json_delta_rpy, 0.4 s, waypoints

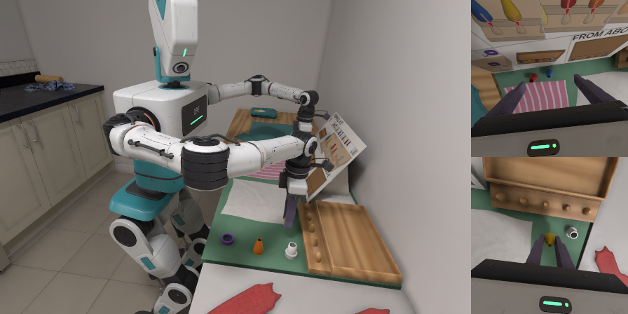R 503 -130 73, 0 0 -100, 14 -99 0, 28. L 514 285 104, 0 0 -100, 14 -99 0, 128. Base. Camera 475 -746 577, -21 87 -45, 96 26 5

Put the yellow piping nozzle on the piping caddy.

{"right": {"position": {"x": 44.9, "y": 58.6, "z": 19.7}, "rotation": {"roll": -0.1, "pitch": 0.2, "yaw": -0.2}, "grip": 0.00}, "left": {"position": {"x": 0.2, "y": 0.2, "z": -0.3}}, "base": {"forward": -0.1, "left": 0.0, "turn_left": 0.0}}
